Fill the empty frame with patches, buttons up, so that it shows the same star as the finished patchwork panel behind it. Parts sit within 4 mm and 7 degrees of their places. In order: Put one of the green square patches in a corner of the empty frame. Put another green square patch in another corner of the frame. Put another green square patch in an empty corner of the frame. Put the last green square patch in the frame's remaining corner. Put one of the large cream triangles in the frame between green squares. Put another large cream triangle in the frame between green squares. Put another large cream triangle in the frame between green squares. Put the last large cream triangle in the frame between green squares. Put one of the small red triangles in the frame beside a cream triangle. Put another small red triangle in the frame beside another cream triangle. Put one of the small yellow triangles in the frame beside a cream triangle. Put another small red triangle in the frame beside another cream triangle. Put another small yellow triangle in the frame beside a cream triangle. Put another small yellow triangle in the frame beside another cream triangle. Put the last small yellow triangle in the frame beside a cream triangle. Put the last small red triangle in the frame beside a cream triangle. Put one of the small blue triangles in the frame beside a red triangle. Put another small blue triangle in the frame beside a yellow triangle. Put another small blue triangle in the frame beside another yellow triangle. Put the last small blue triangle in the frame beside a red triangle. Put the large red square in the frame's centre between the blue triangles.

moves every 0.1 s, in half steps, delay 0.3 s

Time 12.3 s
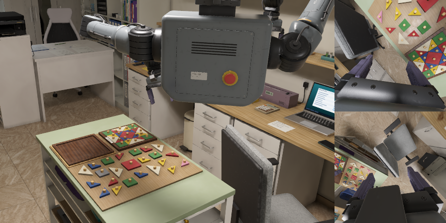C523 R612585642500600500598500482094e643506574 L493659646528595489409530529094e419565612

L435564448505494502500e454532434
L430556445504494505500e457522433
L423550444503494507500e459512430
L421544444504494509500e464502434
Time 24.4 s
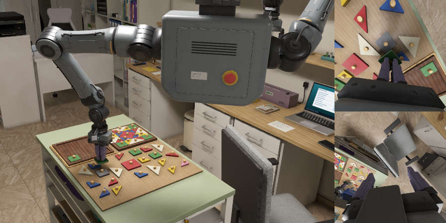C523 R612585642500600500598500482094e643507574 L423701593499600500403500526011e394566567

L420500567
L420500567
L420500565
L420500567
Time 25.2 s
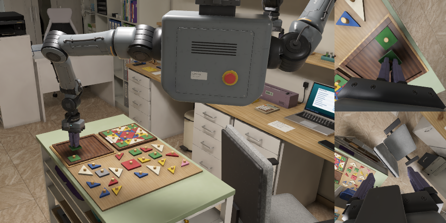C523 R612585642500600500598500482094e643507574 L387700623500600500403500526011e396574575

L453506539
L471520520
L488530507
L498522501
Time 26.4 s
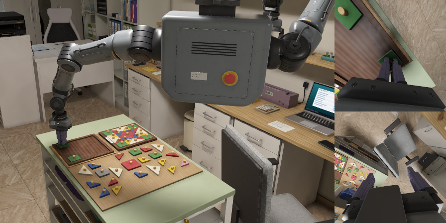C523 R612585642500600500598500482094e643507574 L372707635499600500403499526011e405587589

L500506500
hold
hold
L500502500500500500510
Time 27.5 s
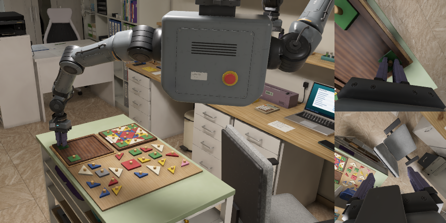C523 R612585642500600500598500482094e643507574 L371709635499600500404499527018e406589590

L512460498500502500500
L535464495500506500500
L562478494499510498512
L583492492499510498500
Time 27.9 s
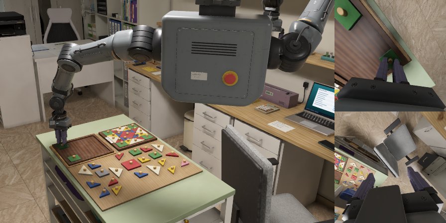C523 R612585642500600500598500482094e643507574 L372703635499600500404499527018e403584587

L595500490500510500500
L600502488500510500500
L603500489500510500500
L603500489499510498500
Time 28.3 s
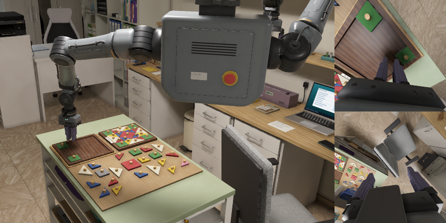C523 R612585642500600500598500482094e643507574 L389701633499600500406499535022e399578581

L603502489499510498500
L603502489500510500500
L605502488500510500500e510508520
L603500489500510500500
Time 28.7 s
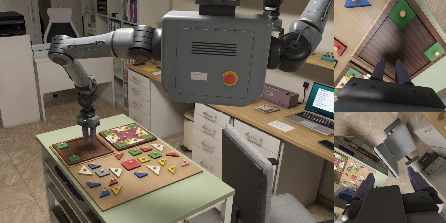C523 R612585642500600500598500482094e643507574 L412701631500600500409499542030e399577581

L603500491499510498500
L602502487497510499500
L601500490500510500500
L597500491500510500500
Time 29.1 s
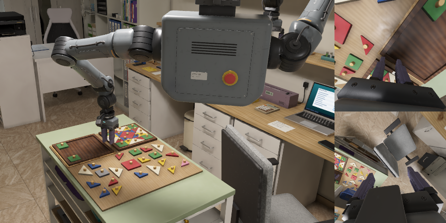C523 R612585642500600500598500482094e643507574 L435701628500600500413500549030e401580585

L586506489500508500500
L570516493500508500500e531526535
L545518496500506500500
L519508499
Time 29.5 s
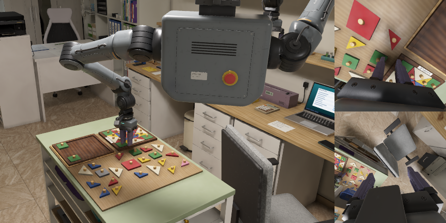C523 R612585642500600500598500482094e643507574 L457701626499600500416499555030e407587593

hold
hold
hold
L500524500
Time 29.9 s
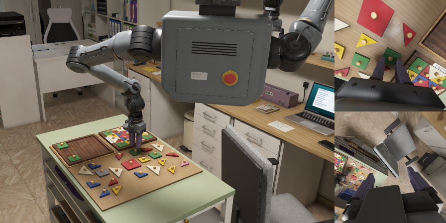C523 R612585642500600500598500482094e643507574 L463703625499600500418499557030e410589596

L498544501500500500470
L499534498
L500514500
hold
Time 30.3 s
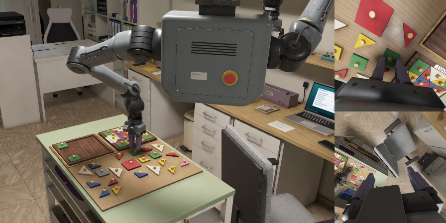C523 R612585642500600500598500482094e643507574 L463709625499600500418499557030e412592597

hold
hold
hold
hold
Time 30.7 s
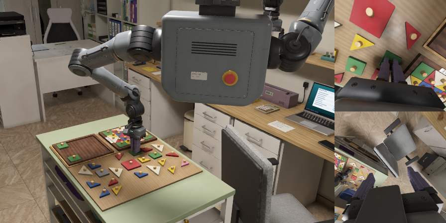C523 R612585642500600500598500482094e643507574 L463710625499600500418499557011e412593597

hold
L500478500
L494460500
L468458501500502500500
L442464500
L415478502
L399494504
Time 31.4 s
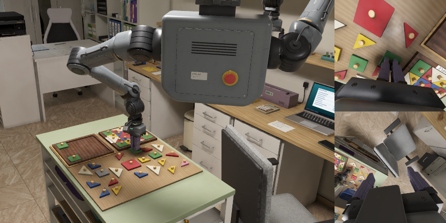C523 R612585642500600500598500482094e643507574 L461705625499600501418499557011e409589595

L392500502500502500500
L394500502
L409502502500502500500
L430508503
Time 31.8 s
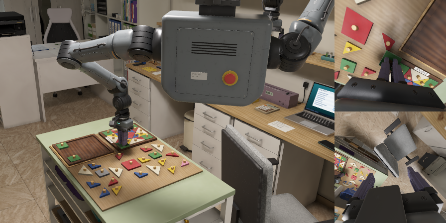C523 R612585642500600500598500482094e643507574 L442701626500600500419500558011e401581585

L462520502
L487530501
L500522500
L500506500
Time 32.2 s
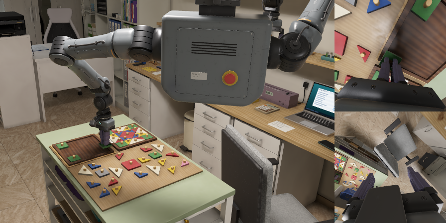C523 R612585642500600500598500482094e643507574 L423702626500600500419500559011e399578581

hold
hold
L502508499
L502516499
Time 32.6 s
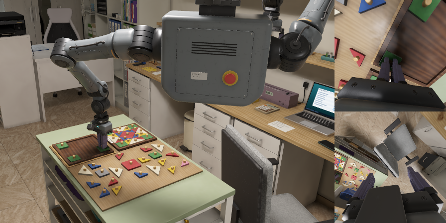C523 R612585642500600500598500482094e643507574 L423706626500600500419499559011e400580582

L504516500
L504508500
L503504501
L500504500e504498509
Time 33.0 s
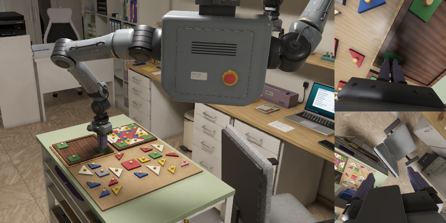C523 R612585642500600500598500482094e643507574 L423708626500600500419500559011e401582583

L500504500
hold
hold
L500502500500500500510
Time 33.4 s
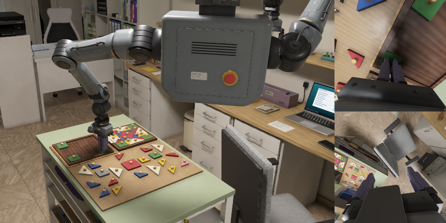C523 R612585642500600500598500482094e643507574 L424709626500600500419500559011e401581584

L500502500500500500507
hold
hold
hold
hold
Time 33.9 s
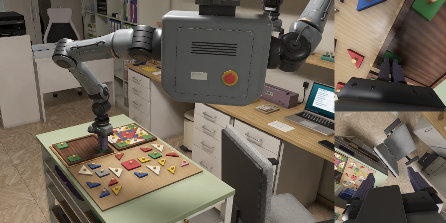C523 R612585642500600500598500482094e643507574 L423709626500600500419499559021e401581585

L500490500
L500470500
L512460498500502500500
L533466496500504500500
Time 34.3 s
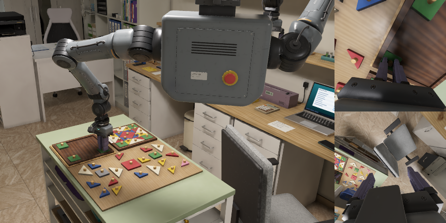C523 R612585642500600500598500482094e643507574 L424708626500600500419500559018e401581584

L557478493500506500512
L578490492500506500500
L590500489500506500500
L594502488498506501500
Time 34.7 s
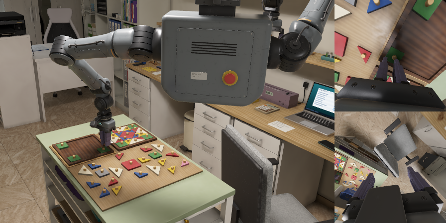C523 R612585642500600500598500482094e643507574 L430701625500600500421499561018e400578583

L594500488498506501500
L595500490500506500500
L596502487499504498500e535530542
L596502487499504498500e541530546
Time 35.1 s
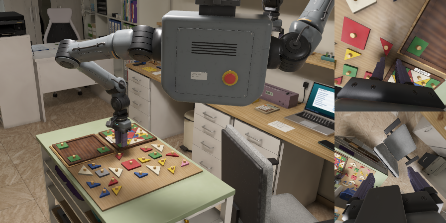C523 R612585642500600500598500482094e643507574 L451701623499600500424499565030e404584589

L595500490500506500500
L590500489500506500500
L580506491500506500500
L563516491500506500500
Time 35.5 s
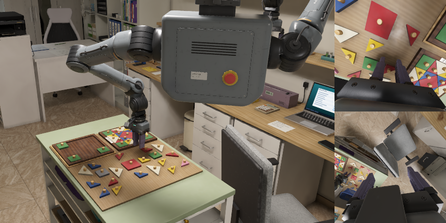C523 R612585642500600500598500482094e643507574 L472701620500600500427500568030e413591599

L542516493
L518508495
hold
hold
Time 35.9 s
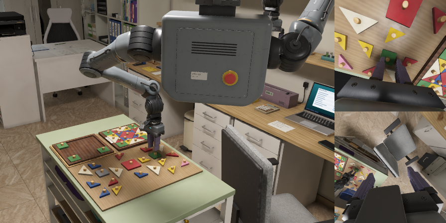C523 R612585642500600500598500482094e643507574 L487703618500600500429500571030e423598605

hold
L498524501
L498544501500500500470
L502534499
L501512502
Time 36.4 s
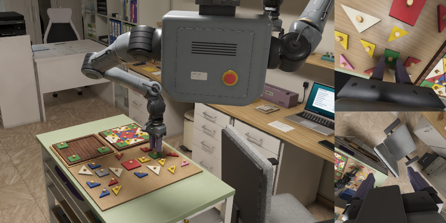C523 R612585642500600500598500482094e643507574 L487704618500600500429500571030e423599605

L499502503
hold
hold
hold
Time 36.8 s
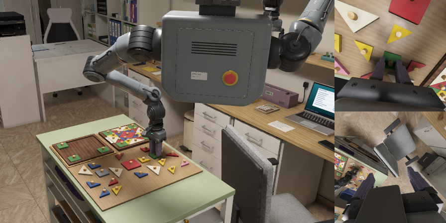C523 R612585642500600500598500482094e643507574 L487710618500600500429500571024e425602605

hold
hold
L500480500e497486508
L496460501
L476456511
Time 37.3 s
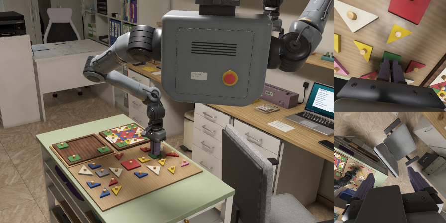C523 R612585642500600500598500482094e643507574 L487710618500600500429500571011e425602605

L456466519498502501500
L432480530
L418492538
L408500539
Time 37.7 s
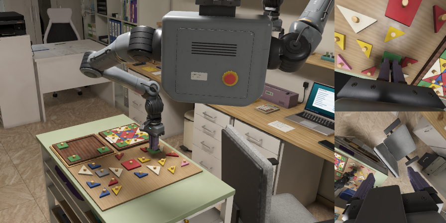C523 R612585642500600500598500482094e643507574 L482702620500600500430500571011e420595604

L406500540502502499500
L405500542
L405500542
L405500542e484476487
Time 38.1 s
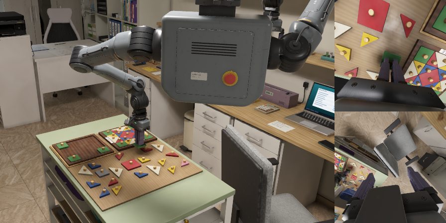C523 R612585642500600500598500482094e643507574 L462701629500600500430500572011e411589597

L404500541501502502500
L406498544
L405500542
L405500542500502500500
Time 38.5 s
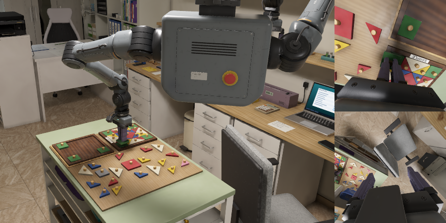C523 R612585642500600500598500482094e643507574 L441701639500600500431500572011e407584594

L407500542
L409498541
L414500539
L428502531
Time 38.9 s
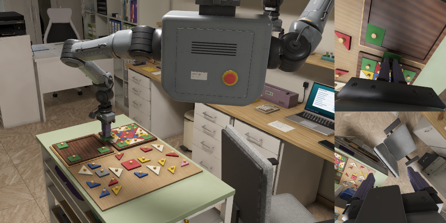C523 R612585642500600500598500482094e643507574 L419701648500600500432500573011e407583594

L446506522500502500500
L469520514
L488530507
L498522501501500502500
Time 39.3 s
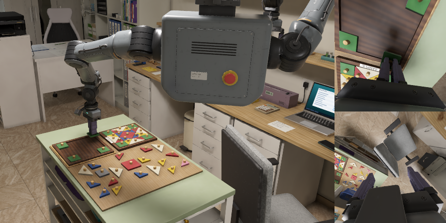C523 R612585642500600500598500482094e643507574 L403701655500600500432500574011e410586598

hold
hold
hold
L501508502500498500500
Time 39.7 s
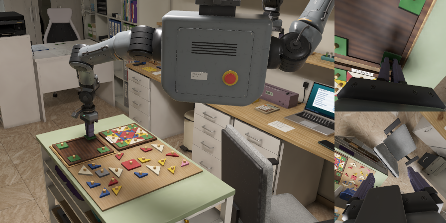C523 R612585642500600500598500482094e643507574 L402706656500600500432500574011e412589599

L501516502500496500500
L503516503
L501508504
L501504502
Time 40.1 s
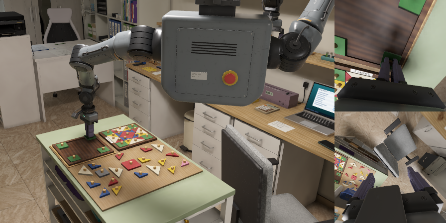C523 R612585642500600500598500482094e643507574 L402707656500600500431500573011e414590600

L500504500
L500504500
hold
hold
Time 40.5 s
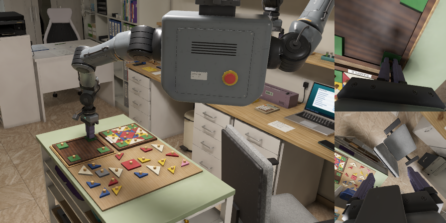C523 R612585642500600500598500482094e643507574 L402709657500600500431500573011e415591601

L500502500500500500510
L500502500500500500507
hold
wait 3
L500490500
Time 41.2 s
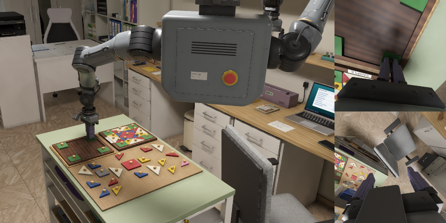C523 R612585642500600500598500482094e643507574 L402709657500600500431500573019e415591601

L500470500e483472496
L512460498
L534464494500498500500
L561478486500498500512
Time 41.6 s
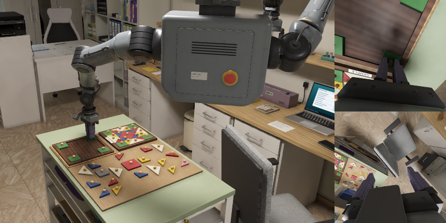C523 R612585642500600500598500482094e643507574 L402706657500600500431500573018e413589601

L581490482
L591500480
L597502480
L601500479
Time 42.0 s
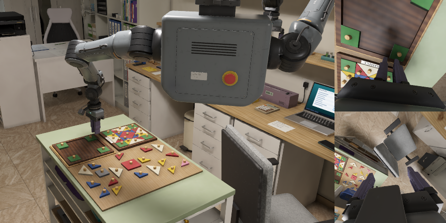C523 R612585642500600500598500482094e643507574 L414701654499600500431499572018e409584597

L600500477
L600502477497498499500
L599502480e522510524
L599500480
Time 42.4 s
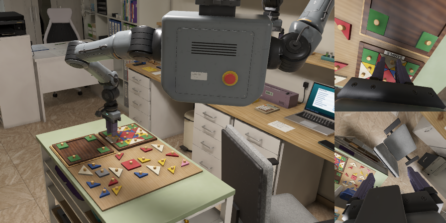C523 R612585642500600500598500482094e643507574 L436701649499600500431499572030e410586597

L599500480
L600502477500500500500
L600502477
L597500480
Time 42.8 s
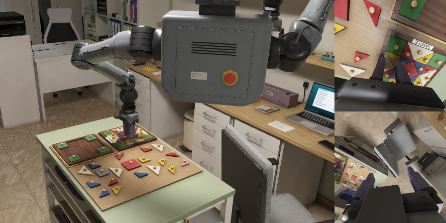C523 R612585642500600500598500482094e643507574 L459701645500600500430500571030e415589603

L595500481500498500500e547520534
L583506481
L567514485
L543516490
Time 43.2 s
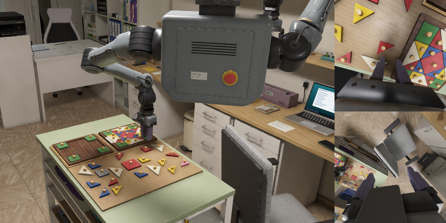C523 R612585642500600500598500482094e643507574 L481701640499600500429500571030e425595610

L518508497
L502502499
hold
hold
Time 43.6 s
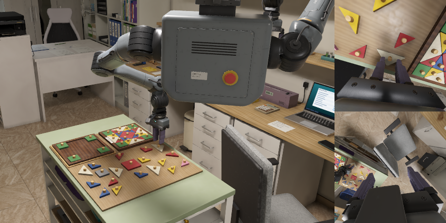C523 R612585642500600500598500482094e643507574 L491704638499600500429499571030e432599613

hold
L500524500
L499544498500500500470
L499534498
L501512502
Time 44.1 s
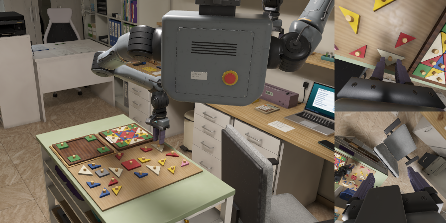C523 R612585642500600500598500482094e643507574 L491704638499600500429500571030e432600613

hold
hold
hold
L498500501
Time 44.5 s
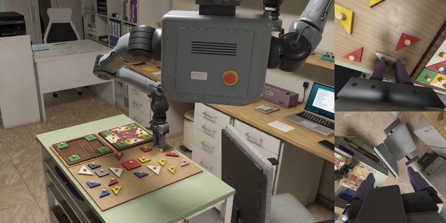C523 R612585642500600500598500482094e643507574 L491710638499600500429500571024e434602612

hold
hold
hold
L500480500500502500500
L497460499500506500500
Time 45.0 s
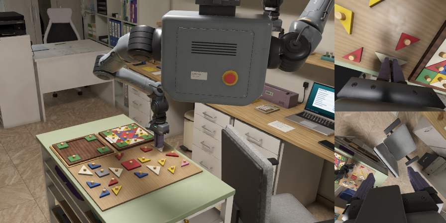C523 R612585642500600500598500482094e643507574 L491710638499600500429500571011e433602612

L477458502500518500500
L455466504500530500500
L434480506499536498500
L419494507500538500500e453466477
